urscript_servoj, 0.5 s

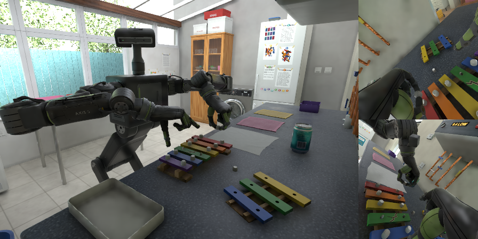R joints 74 78 -67 121 109 -35 -20, 446 -186 127, 27 38 -88, 52 72 47, 70, tips 15 -12 123, 15 104 124, 6 44 75, -10 40 66, -21 39 60. L joints 94 22 -81 109 56 -88 75, 489 -10 102, 7 -2 -100, -98 18 -7, 3, tips 17 -33 106, 19 -59 109, 7 -45 63, -10 -43 55, -22 -42 51. Torso joints 366. Base. Camera 813 -671 352, -60 75 -28, 79 62 0
servoj([1.2969, 1.3589, -1.1652, 2.1196, 1.9056, -0.6156, -0.3409]) # right
rq_move(69) # right
set_thumb([0.015, -0.012, 0.123]) # right
set_index([0.015, 0.104, 0.124]) # right
set_middle([0.006, 0.044, 0.075]) # right
set_ring([-0.010, 0.040, 0.066]) # right
set_little([-0.021, 0.039, 0.060]) # right
servoj([1.6323, 0.3769, -1.4208, 1.8945, 0.9807, -1.5296, 1.3169]) # left
rq_move(246) # left
set_thumb([0.017, -0.033, 0.106]) # left
set_index([0.019, -0.059, 0.109]) # left
set_middle([0.007, -0.045, 0.063]) # left
set_ring([-0.010, -0.043, 0.055]) # left
set_little([-0.022, -0.042, 0.051]) # left
set_torso([0.366])
set_base([0.000, 0.000, 0.0000])

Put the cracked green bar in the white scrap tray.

servoj([1.3196, 1.2908, -1.1677, 2.1185, 1.8270, -0.6981, -0.4144]) # right
rq_move(147) # right
set_thumb([0.015, 0.011, 0.124]) # right
set_index([0.015, 0.083, 0.126]) # right
set_ring([-0.010, 0.040, 0.067]) # right
rq_move(255) # left
set_thumb([0.017, -0.038, 0.103]) # left
set_index([0.020, -0.052, 0.105]) # left
set_base([0.000, 0.000, -0.0001])
